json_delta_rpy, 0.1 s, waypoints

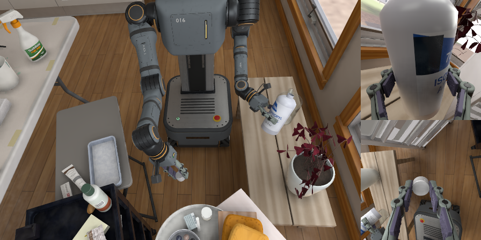R 650 -44 282, 11 35 -93, -8 -93 -36, 32. L 349 372 191, 76 65 -7, 59 -64 49, 79. Camera 999 57 1107, -58 -11 -81, -5 99 -9

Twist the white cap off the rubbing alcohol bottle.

{"right": {"position": {"x": 0.8, "y": 0.1, "z": -0.5}, "grip": 0.19}, "left": {"position": {"x": -33.7, "y": 20.5, "z": 6.0}, "rotation": {"roll": -6.8, "pitch": -5.9, "yaw": 7.4}, "grip": 0.64}}
